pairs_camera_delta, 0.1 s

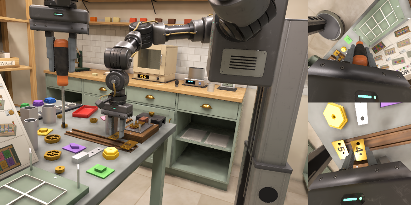R -145 119 894, -6 97 24, -91 -15 38, 34. L -204 -80 511, -7 97 24, -98 -2 -19, 29. Base. Camera 388, 7 -97 -24

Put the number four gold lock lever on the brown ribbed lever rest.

R: position x=-4 y=+20 z=+2 rotation rx=-0.2 ry=-0.2 rz=+0.4 grip=-34 | L: position x=+0 y=-1 z=+1 rotation rx=-0.1 ry=+0.0 rz=+0.0 grip=-29 | base forward=+0 left=+0 turn_left=+0.0
